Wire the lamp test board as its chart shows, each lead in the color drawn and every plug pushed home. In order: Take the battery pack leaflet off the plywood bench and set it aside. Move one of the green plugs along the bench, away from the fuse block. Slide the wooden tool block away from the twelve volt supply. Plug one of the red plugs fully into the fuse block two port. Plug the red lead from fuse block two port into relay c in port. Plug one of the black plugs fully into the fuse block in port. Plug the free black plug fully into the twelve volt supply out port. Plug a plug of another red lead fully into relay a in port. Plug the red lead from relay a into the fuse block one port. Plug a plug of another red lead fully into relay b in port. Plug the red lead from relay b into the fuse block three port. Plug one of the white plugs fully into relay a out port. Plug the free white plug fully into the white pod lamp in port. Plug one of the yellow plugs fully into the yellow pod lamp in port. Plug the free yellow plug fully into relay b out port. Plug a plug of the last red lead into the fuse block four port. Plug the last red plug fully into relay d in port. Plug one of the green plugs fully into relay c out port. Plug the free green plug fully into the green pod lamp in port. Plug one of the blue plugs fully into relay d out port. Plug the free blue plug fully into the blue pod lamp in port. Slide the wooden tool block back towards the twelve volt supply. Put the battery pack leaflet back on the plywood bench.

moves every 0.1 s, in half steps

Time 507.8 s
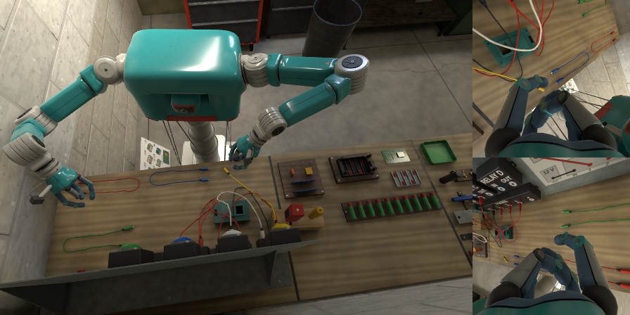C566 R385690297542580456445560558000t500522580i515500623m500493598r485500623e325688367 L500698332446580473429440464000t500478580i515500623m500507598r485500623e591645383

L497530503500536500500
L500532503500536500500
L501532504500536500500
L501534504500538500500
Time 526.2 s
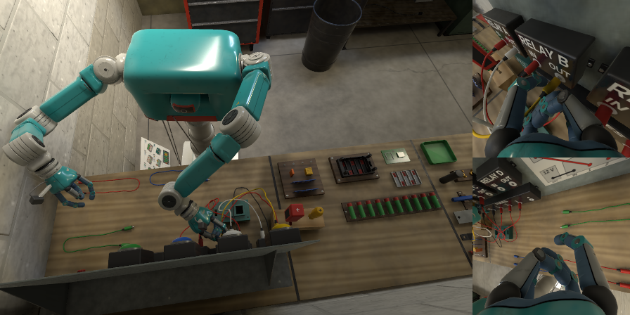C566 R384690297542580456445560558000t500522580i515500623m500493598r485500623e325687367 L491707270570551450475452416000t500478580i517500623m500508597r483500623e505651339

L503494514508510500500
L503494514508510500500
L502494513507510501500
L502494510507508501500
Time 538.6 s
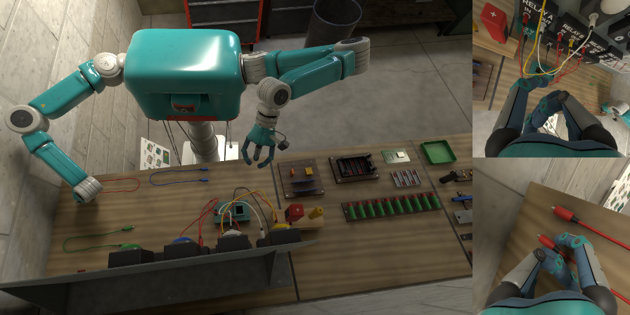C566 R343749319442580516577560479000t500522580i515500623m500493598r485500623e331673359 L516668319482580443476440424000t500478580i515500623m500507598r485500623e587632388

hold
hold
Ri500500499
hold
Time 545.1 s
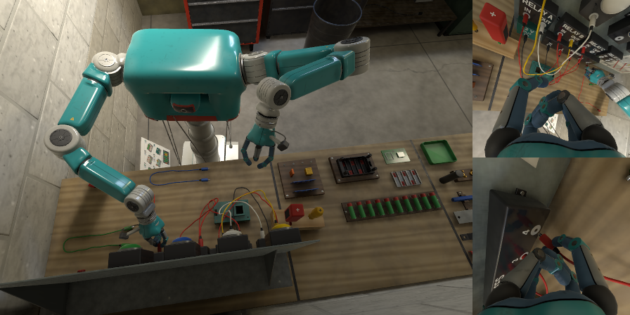C566 R433734267514581444521553582000t500522580i511500623m500493598r489500623e368673338 L516668319482580443476440424000t500478580i515500623m500508597r485500623e587632388

R499498493500498500500
R501496493500498500500
R501496493
hold
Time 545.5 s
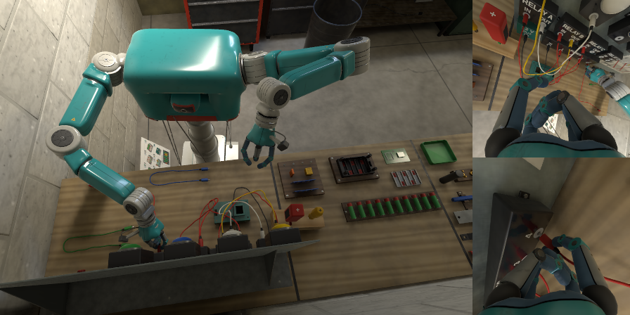C566 R433734265514582444520553582000t500522580i511500623m500493598r489500623e369673338 L516668319482580443476440424000t500478580i515500623m500507598r485500623e587632388

hold
hold
R499498499
R500498497
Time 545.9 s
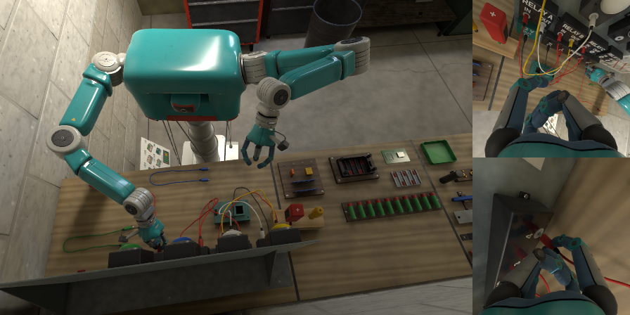C566 R433734265514582444520553582000t500522580i511500622m500493598r489500623e369673338 L516668319482580443476440424000t500478580i515500623m500508598r485500623e587632388

R500498497
hold
hold
hold
R500496497500500497500
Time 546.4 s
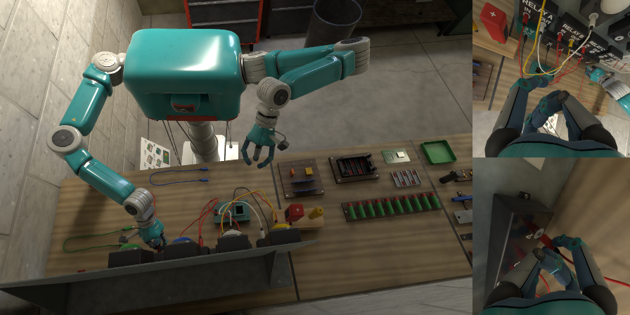C566 R433734265514582444520553582000t500522580i511500622m500492598r489500623e369673338 L516668319482580443476440424000t500478580i515500623m500507598r485500623e587632388

R499496496501500493500
R497498494503500483500
R494500494503500475500
R494500494504500467500
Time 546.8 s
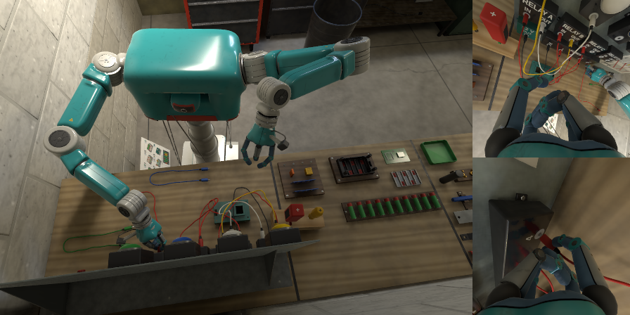C566 R433735265526580446527548583000t500522580i511500622m500493598r489500623e366675339 L516668319482580443476440424000t500478580i515500623m500507598r485500623e587632388

R494500494502500469500
R499498493499500493500
R503496494497500520500
R506494494496502535500
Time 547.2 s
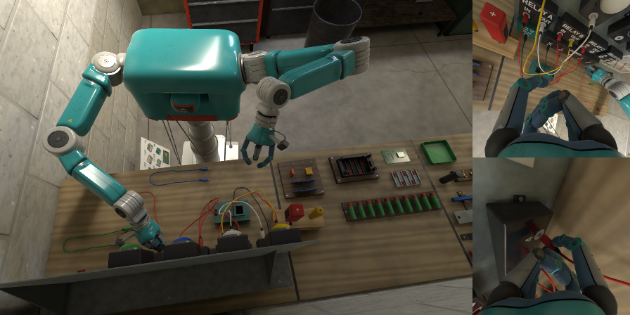C566 R433735264526580446527548584000t500522580i511500622m500492598r490500622e364677339 L516668319482580443476440424000t500478580i515500623m500508597r485500623e587632388

R504494493493502535500
R501494493495500523500
R500496494
hold
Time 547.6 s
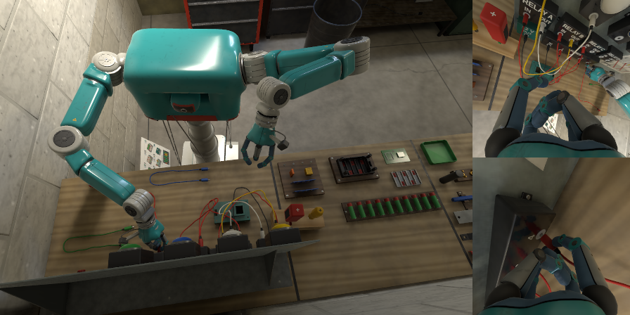C566 R433734264515582444520553583000t500522580i511500622m500493598r490500622e370674338 L516668319482580443476440424000t500478580i515500623m500507598r485500623e587632388

hold
R496500496501500484500e483502503
R494502494504500470500
R490502493505502463500
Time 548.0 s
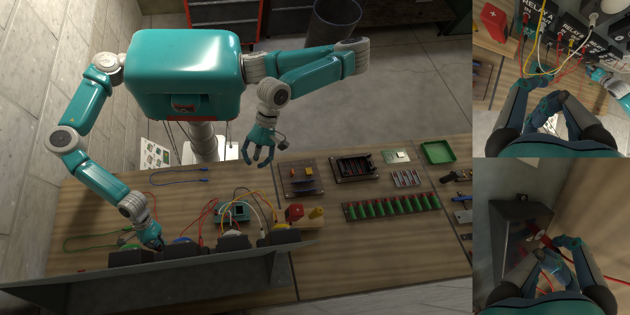C566 R433735264523581446526549583000t500522580i511500622m500493598r490500622e367675338 L516668319482580443476440424000t500478580i515500623m500508598r485500623e587632388

R491500494504502467500
R497498494499500493500
R501496496496500521500
R504496496495500534500
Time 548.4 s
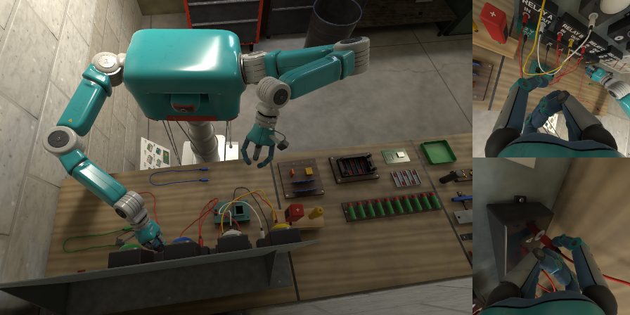C566 R433735264526580446527548583000t500522580i511500623m500493598r490500622e365676339 L516668319482580443476440424000t500478580i515500623m500507598r485500623e587632388

R503496494495502534500
R500496494496502524500
hold
hold
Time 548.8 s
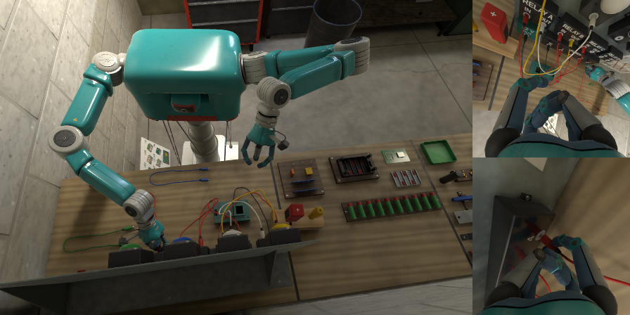C566 R433735264514582444521553582000t500522580i511500623m500493598r490500622e370674338 L516668319482580443476440424000t500478580i515500623m500507598r485500623e587632388

Ri500500498m500491494r501500498
Ri509500499m500490489r491500499
R499496496i509500499
Ri510500500r491500499
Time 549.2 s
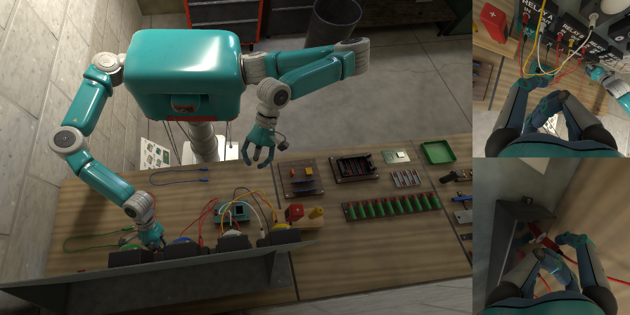C566 R433735263514582444521553582000t500522580i518500621m500492599r484500621e371673338 L516668318482580443476440424000t500478580i515500623m500508597r485500623e587632388

Ri502500501r495500501
Ri498500501r500500502
Ri496500501m500491489
hold
